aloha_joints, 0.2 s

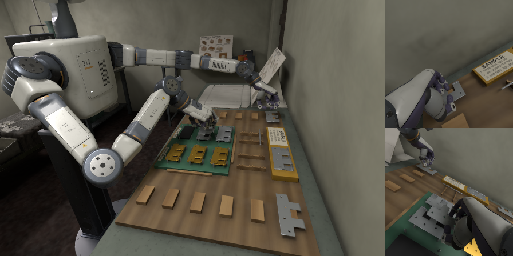R joints 45 17 -55 113 22 -89 66, 526 30 918, 3 27 -96, 100 5 4, 13, tips 17 28 106, 17 67 108, 6 45 63, -10 42 56, -22 42 51. L joints 78 34 -82 51 85 -42 15, 780 253 907, 5 -25 -97, -100 7 -7, 4, tips 18 -33 107, 18 -61 108, 7 -43 74, -10 -40 66, -21 -39 60. Torso joints 678. Base. Camera 669 -704 1296, -23 86 -45, 97 22 -6
[1.358, 0.587, -1.432, 0.887, 1.488, -0.727, 0.268, 0.04, 0.018, -0.033, 0.107, 0.018, -0.061, 0.108, 0.007, -0.043, 0.074, -0.010, -0.040, 0.066, -0.021, -0.039, 0.060, 0.793, 0.300, -0.958, 1.965, 0.383, -1.551, 1.160, 0.14, 0.017, 0.028, 0.106, 0.017, 0.067, 0.108, 0.006, 0.045, 0.063, -0.010, 0.042, 0.056, -0.022, 0.042, 0.051, 0.678, 0.000, 0.000, 0.000]

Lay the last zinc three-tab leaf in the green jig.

[1.340, 0.506, -1.374, 0.680, 1.571, -0.731, 0.076, 0.04, 0.018, -0.033, 0.107, 0.018, -0.061, 0.108, 0.007, -0.043, 0.074, -0.010, -0.040, 0.066, -0.021, -0.039, 0.059, 0.775, 0.237, -1.013, 1.959, 0.309, -1.570, 1.206, 0.00, 0.018, 0.036, 0.103, 0.018, 0.060, 0.104, 0.006, 0.045, 0.063, -0.011, 0.043, 0.055, -0.021, 0.041, 0.052, 0.678, 0.000, 0.000, 0.000]
